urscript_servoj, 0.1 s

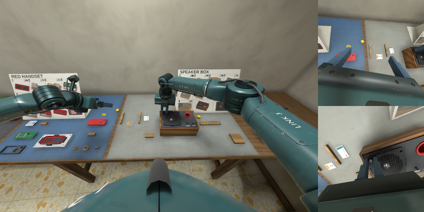R joints 84 6 -101 54 -88 77 54, 565 -32 103, -1 1 -100, -9 -100 -1, 15. L joints 84 77 -93 120 -122 46 42, 509 297 217, 68 -19 -71, -25 -97 3, 110. Torso joints 439. Base. Head 0 43. Camera 112 0 570, 73 0 -68, 0 -100 0
servoj([1.4640, 0.1039, -1.7545, 0.9490, -1.5313, 1.3475, 0.9416]) # right
rq_move(220) # right
servoj([1.4655, 1.3443, -1.6152, 2.0951, -2.1376, 0.7963, 0.7368]) # left
rq_move(0) # left
set_torso([0.439])
set_base([0.000, 0.000, 0.0000])
set_head([0.0011, 0.7512])

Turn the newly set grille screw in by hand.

servoj([1.4617, 0.1110, -1.7447, 0.9571, -1.5370, 1.3472, 0.4549]) # right
